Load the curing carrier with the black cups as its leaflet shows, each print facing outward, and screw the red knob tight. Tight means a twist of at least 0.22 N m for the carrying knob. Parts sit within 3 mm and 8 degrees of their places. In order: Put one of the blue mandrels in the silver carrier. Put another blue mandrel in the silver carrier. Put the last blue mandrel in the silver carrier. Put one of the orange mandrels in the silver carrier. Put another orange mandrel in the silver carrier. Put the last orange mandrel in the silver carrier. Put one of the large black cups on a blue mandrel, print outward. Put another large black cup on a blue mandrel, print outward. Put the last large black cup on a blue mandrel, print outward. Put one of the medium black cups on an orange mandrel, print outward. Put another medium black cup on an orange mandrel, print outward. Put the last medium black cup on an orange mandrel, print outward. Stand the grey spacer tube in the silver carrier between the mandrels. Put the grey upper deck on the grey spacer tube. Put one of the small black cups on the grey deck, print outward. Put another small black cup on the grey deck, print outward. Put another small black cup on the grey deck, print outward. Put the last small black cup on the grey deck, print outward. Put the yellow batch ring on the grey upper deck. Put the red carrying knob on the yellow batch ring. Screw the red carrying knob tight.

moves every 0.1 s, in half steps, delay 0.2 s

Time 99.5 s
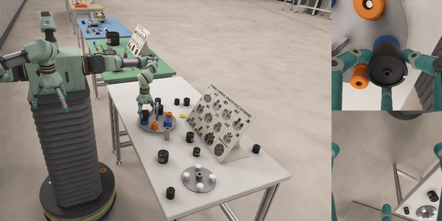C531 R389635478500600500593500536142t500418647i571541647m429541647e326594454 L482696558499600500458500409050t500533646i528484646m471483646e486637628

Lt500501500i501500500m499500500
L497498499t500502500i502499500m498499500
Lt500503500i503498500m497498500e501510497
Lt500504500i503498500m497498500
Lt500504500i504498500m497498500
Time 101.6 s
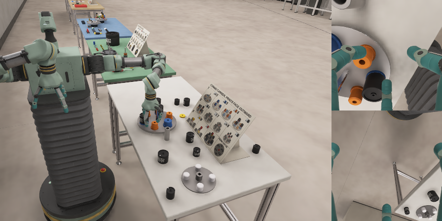C531 R389635478500600500593500536142t500418647i571541647m429541647e326594454 L494690529500600501464501407069t500542646i537479646m464479647e499625602

L556500349496486498500
L554502350499486498500
L549508361499488498500
L544516377
L532524412496496498500
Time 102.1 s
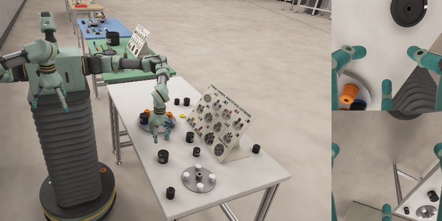C531 R389635478500600500593500536142t500418647i571541647m429541647e326594454 L506691495500600501474501403069t500542646i537479646m464479647e501617567

L520528445
L508520477
L503508493
hold
hold
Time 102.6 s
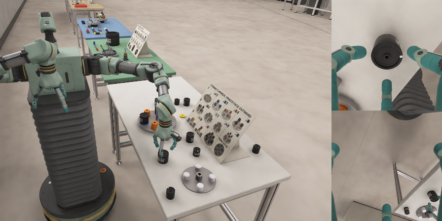C531 R389635478500600500593500536142t500418647i571541647m429541647e326594454 L512697479500600500477500403069t500542646i537479646m464479647e496620547

hold
L498508501502500499500
L498522501
L497536502
L497542502t500497500i498501500m502501500
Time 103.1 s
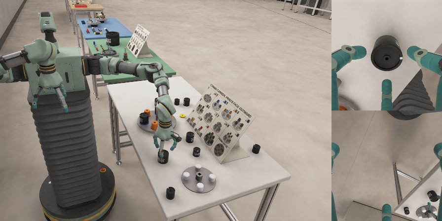C531 R389635478500600500593500536142t500418647i571541647m429541647e326594454 L512698479500600500477500403069t500542646i537479646m464479647e496621546

L497536502t500496500i495503500m506503499
L497528502t500497500i498501500m503501500
L497514502t500496500i496502500m504502500
Lt500496500i496502500m503502500
Lt500496500m504502500
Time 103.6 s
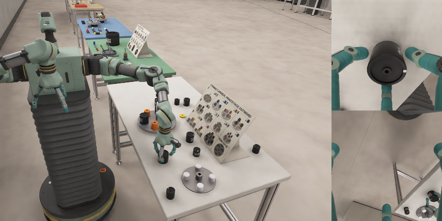C531 R389635478500600500593500536142t500418647i571541647m429541647e326594454 L512706479501600500477501403062t500539646i534480646m467481646e495625545

Lt500496500i496502500m504502500
Lt500496500i496502500m504502500
L497494502t500501500i499501500m499500500
L497480502t500495499i493504498m507505498
L497462502t500488496i485509494m515509494
L497444502t500482494i480512492m522512491
